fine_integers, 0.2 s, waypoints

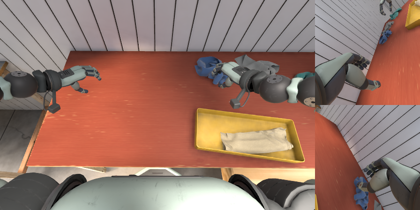R 464 -222 1065, 30 14 -94, 86 39 34, 32, tips 12 17 104, 18 61 106, 3 62 105, -10 62 102. L 450 245 1054, 24 -24 -94, -65 68 -34, 55, tips 12 -5 104, 17 -73 105, 4 -73 105, -10 -73 102. Base. Head 0 62. Camera 120 0 1516, 47 0 -88, 0 -100 0
46421,-22215,106517,15884,24613,4297,3220,1227,1672,10399,1786,6143,10568,345,6161,10490,-1036,6207,10209,45025,24457,105395,-11088,27505,-4778,5488,1246,-532,10436,1747,-7273,10542,361,-7287,10516,-1047,-7321,10197,0,0,0,13,10820

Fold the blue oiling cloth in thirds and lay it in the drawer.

46388,-22217,106544,15886,24607,4302,3226,1241,1672,10404,1794,6212,10565,347,6178,10496,-1039,6203,10213,44992,24464,105421,-11089,27501,-4784,5541,1237,-504,10441,1743,-7290,10541,365,-7303,10518,-1044,-7338,10197,1905,6,2,36,10801
